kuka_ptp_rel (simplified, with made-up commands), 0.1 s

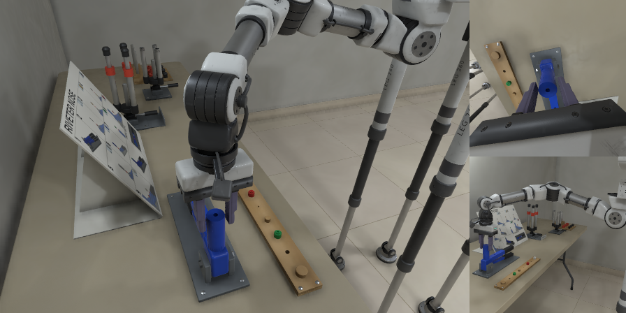R joints 1 105 -111 67 -68 78 141, 793 318 905, 0 0 -100, 99 17 0, 41. Torso joints 631. Base. Camera 856 709 1293, -20 -81 -55, -97 22 2

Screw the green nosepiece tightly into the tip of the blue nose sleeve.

PTP_REL {A1 0.10, A2 0.13, A3 0.47, A4 -0.01, A5 -0.10, A6 0.46, A7 -2.94}
GRIP(46.2)
